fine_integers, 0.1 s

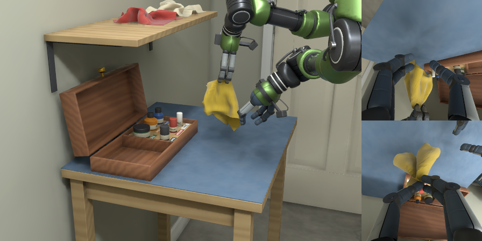R 399 -90 213, 13 5 -99, -34 94 0, 0, tips 0 -5 143, 12 7 145, -12 8 145. L 296 -2 115, 43 -38 -82, 67 74 0, 30, tips 0 24 145, 12 -23 147, -12 -23 147. Base. Camera 92 1270 559, 30 -90 -33, -95 -31 0
39939,-8986,21250,-5240,29612,348,0,0,-523,14254,1151,712,14538,-1152,828,14527,29579,-244,11519,9175,23860,-2882,3028,0,2430,14538,1151,-2323,14678,-1152,-2292,14691,0,0,0

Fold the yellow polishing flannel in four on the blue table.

39957,-8982,21252,-5238,29613,348,0,0,120,13973,1152,6,14236,-1151,134,14227,30616,-617,11632,10216,23376,-3322,3980,0,2919,14538,1151,-2819,14678,-1152,-2788,14691,0,0,0
